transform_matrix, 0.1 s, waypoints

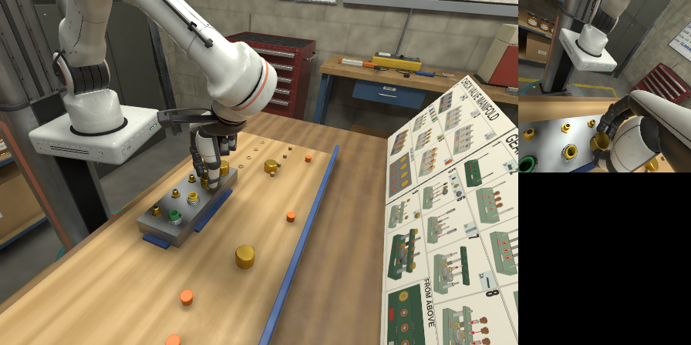R 517 -240 81, -1 -1 -100, -55 83 0, 31, tips 21 40 177, 34 93 178, 8 92 178, -15 61 80, -31 59 72. Base. Camera 694 -723 454, -10 81 -58, 99 16 6
matrix: -0.833 -0.553 -0.014 0.517 -0.553 0.833 -0.013 -0.240 0.019 -0.003 -1.000 0.081; gripper: 0.031; thumb: 0.021 0.040 0.177; index: 0.034 0.093 0.178; middle: 0.008 0.092 0.178; ring: -0.015 0.061 0.080; little: -0.031 0.059 0.072
base: 0.000 0.000 0.000

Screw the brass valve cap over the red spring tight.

matrix: -0.833 -0.553 -0.004 0.517 -0.553 0.833 -0.008 -0.241 0.007 -0.004 -1.000 0.081; gripper: 0.037; thumb: 0.022 0.038 0.177; index: 0.034 0.096 0.178; middle: 0.008 0.095 0.178; ring: -0.015 0.061 0.079; little: -0.030 0.058 0.073
